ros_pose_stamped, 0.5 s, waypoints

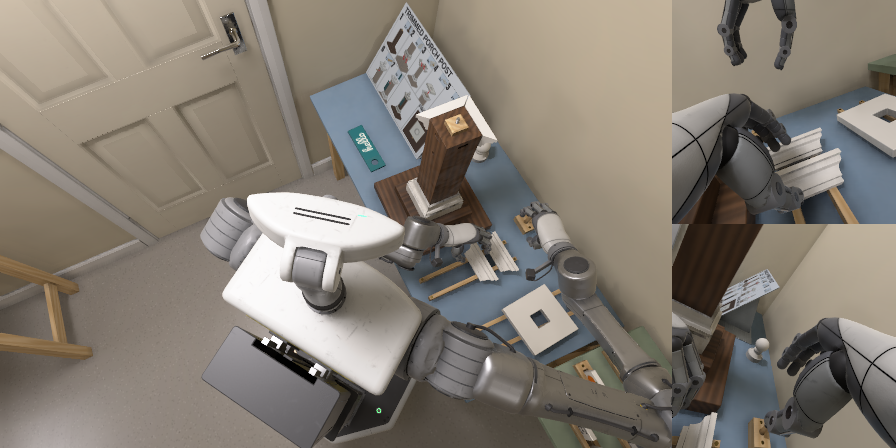R 544 -300 856, 30 22 -93, 76 54 37, 54, tips 13 16 134, 25 86 135, 7 86 136, -12 87 132. L 446 -213 745, -1 -45 -90, -79 55 -27, 54, tips 13 -16 134, 25 -86 135, 6 -87 135, -11 -86 131. Base. Camera -39 -141 1997, 27 25 -93, 51 -86 -8
right_pose: {position: {x: 0.5436, y: -0.2997, z: 0.8560}, orientation: {x: 0.450, y: 0.873, z: 0.168, w: 0.085}}
right_gripper: {position: 0.0538}
right_thumb: {thumb_x: 0.0129, thumb_y: 0.0160, thumb_z: 0.1343}
right_index: {index_x: 0.0247, index_y: 0.0859, index_z: 0.1353}
right_middle: {middle_x: 0.0067, middle_y: 0.0862, middle_z: 0.1357}
right_ring: {ring_x: -0.0117, ring_y: 0.0866, ring_z: 0.1317}
left_pose: {position: {x: 0.4455, y: -0.2129, z: 0.7453}, orientation: {x: 0.426, y: -0.876, z: 0.204, w: 0.103}}
left_gripper: {position: 0.0542}
left_thumb: {thumb_x: 0.0129, thumb_y: -0.0158, thumb_z: 0.1342}
left_index: {index_x: 0.0248, index_y: -0.0858, index_z: 0.1355}
left_middle: {middle_x: 0.0063, middle_y: -0.0866, middle_z: 0.1353}
left_ring: {ring_x: -0.0114, ring_y: -0.0863, ring_z: 0.1314}
base: {forward: 0.0000, left: 0.0000, turn_left: 0.000}

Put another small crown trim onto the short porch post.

right_pose: {position: {x: 0.5430, y: -0.2993, z: 0.8565}, orientation: {x: 0.450, y: 0.873, z: 0.169, w: 0.085}}
right_gripper: {position: 0.0536}
right_thumb: {thumb_x: 0.0128, thumb_y: 0.0160, thumb_z: 0.1343}
right_index: {index_x: 0.0247, index_y: 0.0860, index_z: 0.1353}
right_middle: {middle_x: 0.0067, middle_y: 0.0865, middle_z: 0.1356}
left_pose: {position: {x: 0.4594, y: -0.2313, z: 0.7279}, orientation: {x: 0.437, y: -0.881, z: 0.156, w: 0.092}}
left_gripper: {position: 0.0544}
left_thumb: {thumb_x: 0.0126, thumb_y: -0.0163, thumb_z: 0.1342}
left_index: {index_x: 0.0248, index_y: -0.0860, index_z: 0.1355}
left_ring: {ring_x: -0.0113, ring_y: -0.0868, ring_z: 0.1314}
